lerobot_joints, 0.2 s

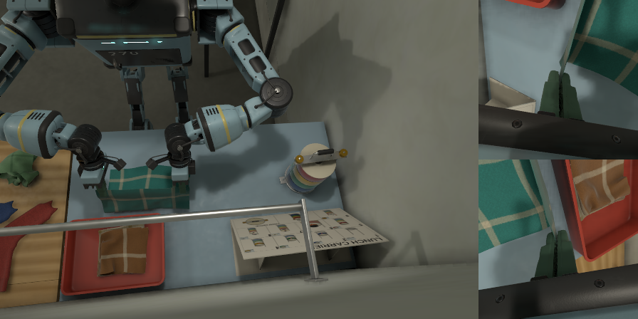R joints 111 37 -96 114 54 -79 -6, 539 -142 121, 46 -2 -89, 88 -4 46, 2. L joints 111 32 -95 109 55 -78 -10, 550 108 120, 46 -2 -89, -89 4 -46, 2. Torso joints 405. Base. Camera 831 164 1106, -35 14 -93, 12 99 10
{"right_j1.pos": 110.8, "right_j2.pos": 37.1, "right_j3.pos": -95.6, "right_j4.pos": 113.6, "right_j5.pos": 54.2, "right_j6.pos": -79.5, "right_j7.pos": -5.8, "right_grip.pos": 2, "left_j1.pos": 111.0, "left_j2.pos": 32.1, "left_j3.pos": -95.5, "left_j4.pos": 109.0, "left_j5.pos": 55.4, "left_j6.pos": -77.6, "left_j7.pos": -10.1, "left_grip.pos": 2, "t1.pos": 404.9, "forward.pos": 0.0, "left.pos": 0.0, "turn_left.pos": 0.0}

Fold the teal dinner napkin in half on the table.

{"right_j1.pos": 108.0, "right_j2.pos": 37.8, "right_j3.pos": -98.1, "right_j4.pos": 119.2, "right_j5.pos": 45.5, "right_j6.pos": -80.8, "right_j7.pos": 1.1, "right_grip.pos": 0, "left_j1.pos": 108.3, "left_j2.pos": 33.7, "left_j3.pos": -97.8, "left_j4.pos": 114.9, "left_j5.pos": 46.8, "left_j6.pos": -77.6, "left_j7.pos": -4.2, "left_grip.pos": 5, "t1.pos": 405.2, "forward.pos": 0.0, "left.pos": 0.0, "turn_left.pos": 0.0}
